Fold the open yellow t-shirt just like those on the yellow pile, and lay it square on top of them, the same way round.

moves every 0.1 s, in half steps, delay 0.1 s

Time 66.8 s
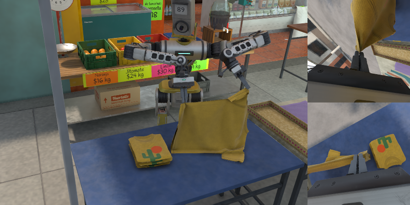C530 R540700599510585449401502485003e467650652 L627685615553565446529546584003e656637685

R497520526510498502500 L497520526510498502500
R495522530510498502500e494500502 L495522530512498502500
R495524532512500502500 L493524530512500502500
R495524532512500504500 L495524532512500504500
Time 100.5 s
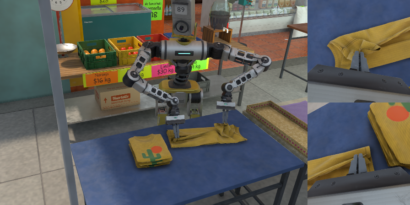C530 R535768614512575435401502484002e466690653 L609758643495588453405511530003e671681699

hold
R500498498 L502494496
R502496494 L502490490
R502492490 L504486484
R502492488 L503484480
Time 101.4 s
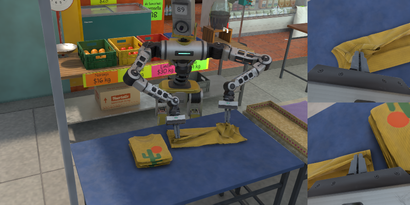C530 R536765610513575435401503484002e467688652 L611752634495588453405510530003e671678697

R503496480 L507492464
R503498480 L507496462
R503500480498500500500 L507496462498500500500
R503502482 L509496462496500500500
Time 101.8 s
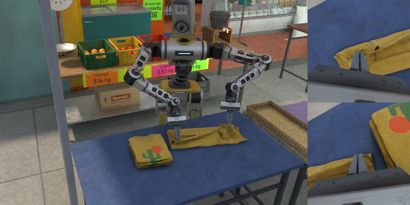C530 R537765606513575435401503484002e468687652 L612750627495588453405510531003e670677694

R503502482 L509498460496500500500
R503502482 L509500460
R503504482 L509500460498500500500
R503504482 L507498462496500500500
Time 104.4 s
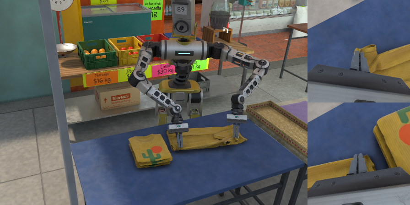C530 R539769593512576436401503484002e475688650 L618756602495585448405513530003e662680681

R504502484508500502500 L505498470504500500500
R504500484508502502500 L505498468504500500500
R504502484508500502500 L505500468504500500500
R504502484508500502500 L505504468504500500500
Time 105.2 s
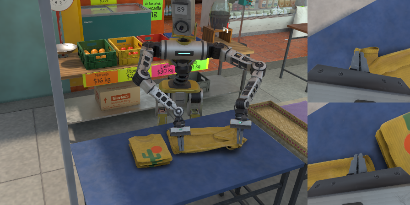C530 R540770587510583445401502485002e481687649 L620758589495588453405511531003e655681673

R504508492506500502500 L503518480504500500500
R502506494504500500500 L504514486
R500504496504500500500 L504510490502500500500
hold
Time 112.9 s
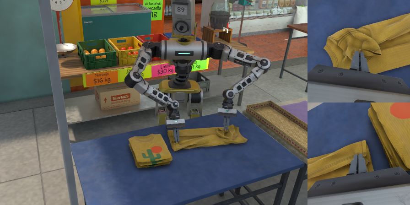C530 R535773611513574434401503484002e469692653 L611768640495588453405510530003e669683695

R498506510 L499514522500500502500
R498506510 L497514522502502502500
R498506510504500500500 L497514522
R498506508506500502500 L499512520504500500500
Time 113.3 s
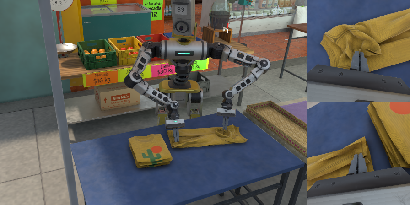C530 R535774614513575435401503484002e468692653 L611771644493589454405509531003e670684697

R500504506506500502500 L499510518
R500504506 L498508514504500500500
R500502504504500500500 L498506510
hold
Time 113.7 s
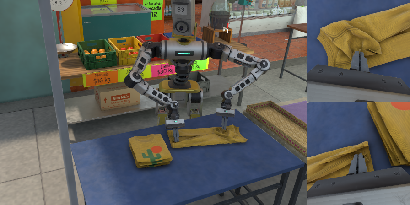C530 R535775615512577437401502484002e469692653 L611772647493590456405508531003e670685697

R500500500
hold
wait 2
R498504500500500500508e504498498 L500502500500500500510
R496508498500500500518 L500504500500500500517
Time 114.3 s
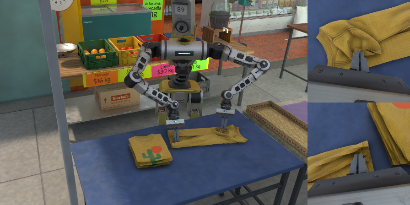C530 R535775615512578438401503484004e469692653 L611773647493590456405508531005e670685697

R492506498
R490504498500500500510 L500502500500500500510
R488502498 L500502502
R490502498500500500510 L500500506500500500510
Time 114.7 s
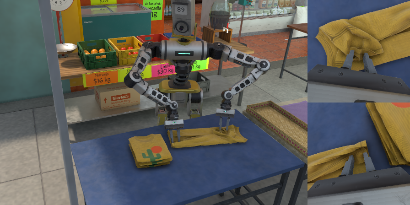C530 R533776615512578438401503484030e468692653 L611773648493590456405508531030e669685697

R490502498 L498498508
R490500498500500500504 L498498508500500500504
R492496498 L498492510
R496488498500500500504 L498484512500500500504
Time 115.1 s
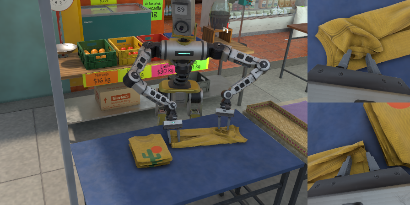C530 R531776614512578438401503484043e466691653 L610773649493590456405508531044e670685698

R502474500 L498472510
R506464500500500500507 L498464508500500500507
R510454502 L500456504
R514448502500500500507 L500452498500500500507
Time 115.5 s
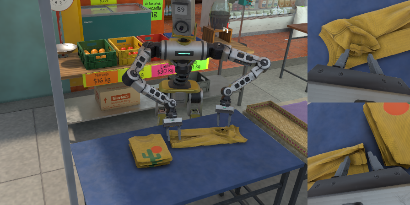C530 R532770614512578438401503484054e465687653 L610766651493590456405508531055e672682702

R520448503 L502452492
R522456503 L502456488
R516474504 L502472492
R506490502
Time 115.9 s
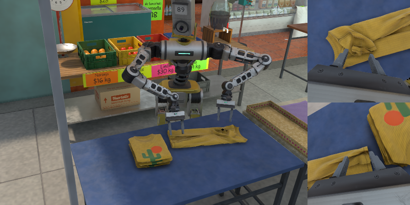C530 R535761615512578438401503484061e466683651 L610758650493590456405508531062e673679704

hold
hold
R504502500504500502503 L500502494504496500503e500494488
R506502504510500502506 L500502488506492502506e493494478
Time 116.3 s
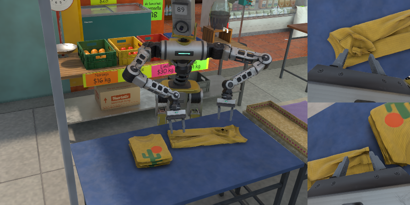C530 R536759615512578438401503484061e466682651 L610756649493590456405508531062e673679704

R510502506516500504500 L501502478510488502500
R510504506520500505505 L503504474514484502506
R514506506526498505500 L501506468518480501500
R514508506530498505506 L501510466520478501507
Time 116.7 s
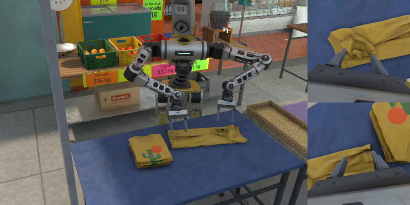C530 R538760616509585449401501484072e470679649 L611757645496593464403505522074e670678696

R514508504530498507500 L501512466522476501500
R514508504532498507505 L503514468522476501505
R512508502532498507500 L501514470522476503500
R510510500532500507505 L501516472522476503507
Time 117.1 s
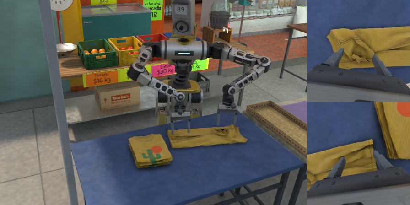C530 R541762617506594467401500483083e474677648 L611759638500597477400501507086e667679689

R508512500532500507500 L503518472522476501500
R508512498532498505503 L503522476520476501503
R506516494526498503500 L501524478518480501500
R506520492520498503500 L503526478514484502500
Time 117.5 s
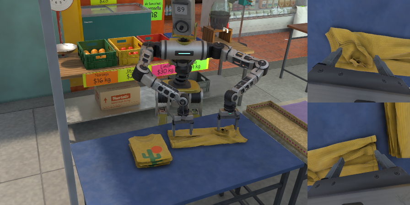C530 R543764617501600490402500483091e481680647 L611763632500600493401500489096e661681680

R504528488512500504500 L503532480
R504534486504500502500 L504536484502496500500
R502532488e520516501 L504532488
R500526490 L502524492
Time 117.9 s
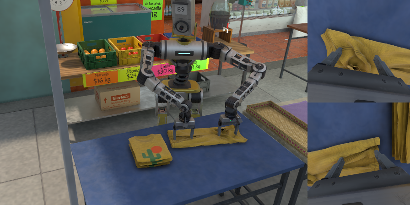C530 R544770614499600500402500482091e487685648 L612770628500600500402500481096e657685676

R500512494 L500512496
R500504498
hold
hold
hold
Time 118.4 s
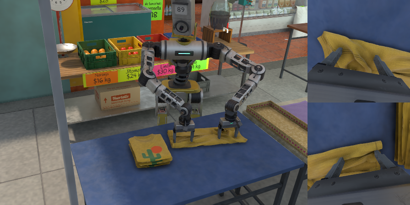C530 R544773613500600500402499482091e489687648 L612773627500600500402500481096e656686675

R500512498 L502512498500502500500
R502522496 L502522494
R502522492 L502522492
R502514488500500498500 L502514488
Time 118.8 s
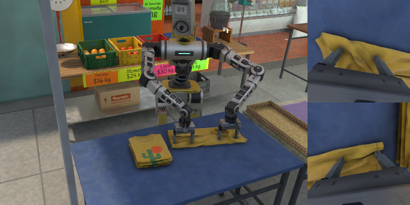C530 R544776612499600500402499482091e490689648 L613776626500600500402500482096e655687675

R504510484 L504508484e490498488
R505506480 L503504480
R505502474 L505502474
R503504472 L505504474
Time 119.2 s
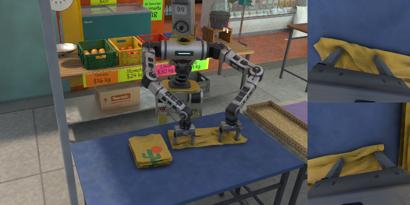C530 R545777609500600500402500482091e493691649 L613777623500600500402500482096e653688673

R503504474 L505502474
R503502476 L503502474
R503502480 L503502478
R502498488 L502500488
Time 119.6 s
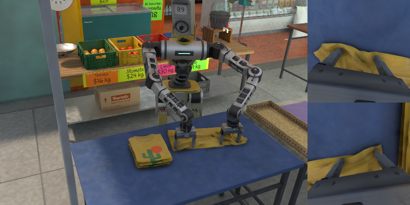C530 R546778604500600500402500482091e499693650 L614778618500600500402500482096e650688670

R502490494 L502492494
R500482496 L502484498
R500476498 L500476500
R500472500 L500472500
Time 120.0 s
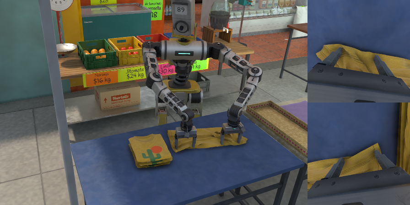C530 R546775602500600500402500482091e500692650 L615775617500600500402500482096e650688670

R500474500 L500472500
R500476500 L500476500
R500476502 L498478502
R500478502e494478494 L500478502
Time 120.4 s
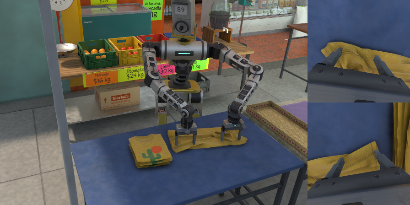C530 R546769603500600500402500482091e496688648 L614769617500600500402500482096e652685671

R498478502e492478494 L500478504
R500478504 L500478504
R498478506 L498478504
R498480506 L498478504
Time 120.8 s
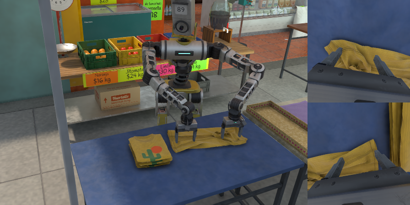C530 R546764603500600500402500482091e494684647 L614764617500600500402500482096e654682672

R500488504 L500486504
L500496502
R500500500
hold
L500502502500500500481
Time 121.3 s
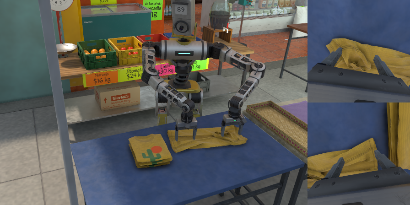C530 R546763604500600500402500482091e493683647 L614762618500600500402500482096e654682672

L498504504
L498508508500500500460
L496514516500500500460
L497518522500500500464
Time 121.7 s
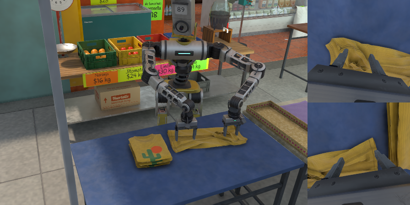C530 R546763604500600500402500482091e493683647 L614763619500600500402500482052e654682672

L495524526
L495528528
L493528532
L495522532
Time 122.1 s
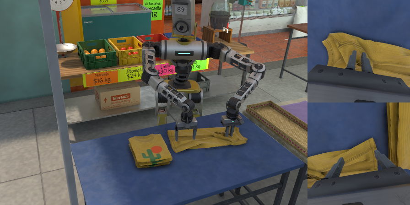C530 R546763604500600500402500482091e493683647 L613768624500600500402500482016e656684674

L495512536
L493504538
L491500540
L491502542
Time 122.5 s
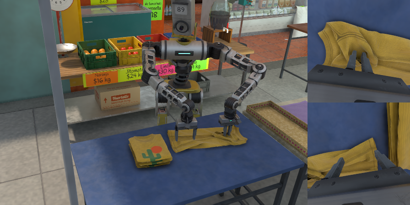C530 R546763604500600500402500482091e493683647 L611771632500600500402500482016e658685677

L489502542
L489502542e508496510
L489504542
L489506540
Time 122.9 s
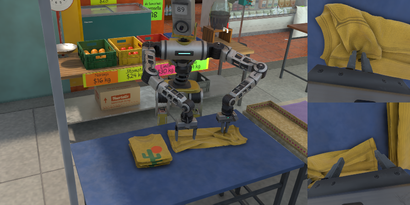C530 R546763604500600500402500482091e493683647 L609772642500600500402500482016e661684681

L487508540
L487506540
L487500536
L487494532
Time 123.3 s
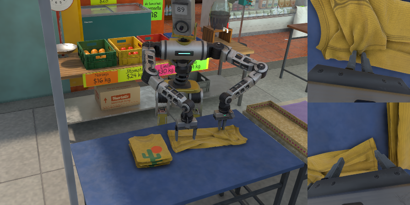C530 R546763604500600500402500482091e493683647 L607773649500600500402500482016e662685683

L487488528
L487482522
L490482514
L494486508
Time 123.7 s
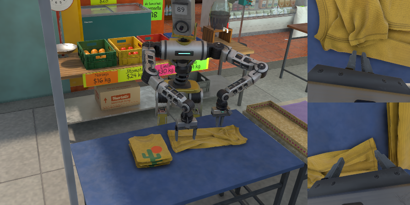C530 R546763604500600500402500482091e493683647 L604770656500600500402500482016e663685684

L496492504
hold
hold
hold
R494490502498502500500 L492490496500502500500
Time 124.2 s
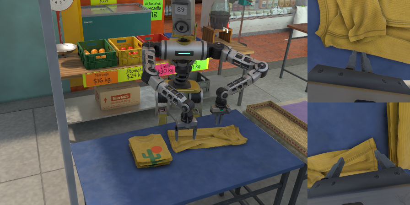C530 R546763604500600500402500482091e493683647 L603768657500600500402500482016e663685684

R488480504498504500494 L480480495500504500503
R480468509498508500500 L466468491500508500500
R474460511498510502493 L456460491500510500503e477488465
R466450513496512502500 L444448490500512500500e469482455
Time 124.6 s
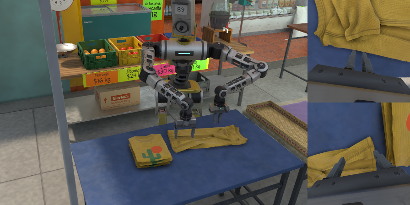C530 R543759605500600499401500485085e489680647 L599765656500600500401500485019e661684681

R462444515496514500494 L436442490500514500503
R460444517496514500500 L430442492500516500500
R460446517496514500493 L430444496500516500503
R462450515496514500500 L430446498500514500500
